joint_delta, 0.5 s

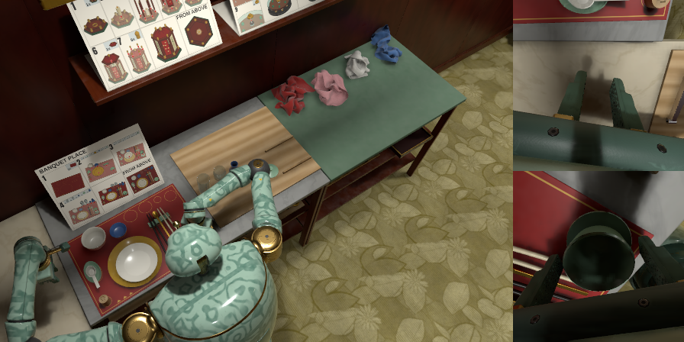R joints 100 37 -89 133 -130 110 -70, 377 -112 46, 0 2 -100, -76 -65 -1, 90. L joints 116 71 -79 105 155 -142 -14, 472 391 194, -1 0 -100, -96 26 1, 29. Torso joints 196. Base. Camera -292 161 1627, 41 -34 -84, -60 -80 3

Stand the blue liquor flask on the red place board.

R579553546490583544428463 L500500500500500500500500 B500500500
